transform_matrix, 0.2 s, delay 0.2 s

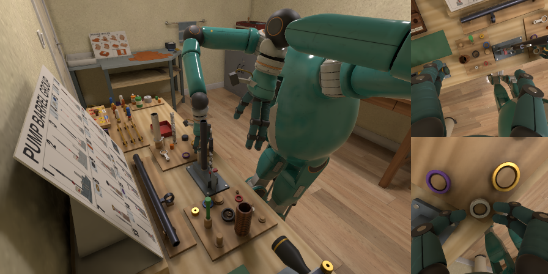R 378 -67 34, -2 -3 -100, -58 -82 4, 43, tips 0 -30 129, 12 29 131, -12 29 131. L 334 283 333, 26 -2 -97, -9 -100 0, 126, tips 0 75 145, 12 -74 146, -12 -74 147. Base. Camera 542 733 617, -19 -82 -54, -97 23 -1
right matrix: 0.817 -0.576 -0.019 0.378 -0.577 -0.816 -0.032 -0.067 0.002 0.037 -0.999 0.034; gripper: 0.043; thumb: 0.000 -0.030 0.129; index: 0.012 0.029 0.131; middle: -0.012 0.029 0.131
left matrix: 0.962 -0.089 0.257 0.334 -0.086 -0.996 -0.022 0.283 0.258 -0.001 -0.966 0.333; gripper: 0.126; thumb: 0.000 0.075 0.145; index: 0.012 -0.074 0.146; middle: -0.012 -0.074 0.147
base: 0.000 0.000 0.000

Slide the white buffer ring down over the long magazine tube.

right matrix: 0.817 -0.576 -0.018 0.377 -0.576 -0.817 -0.031 -0.066 0.003 0.036 -0.999 0.018; thumb: 0.000 -0.031 0.129; index: 0.012 0.030 0.131; middle: -0.012 0.030 0.131
left matrix: 0.962 -0.089 0.257 0.335 -0.086 -0.996 -0.022 0.283 0.258 -0.001 -0.966 0.333; index: 0.012 -0.074 0.147; middle: -0.012 -0.074 0.146
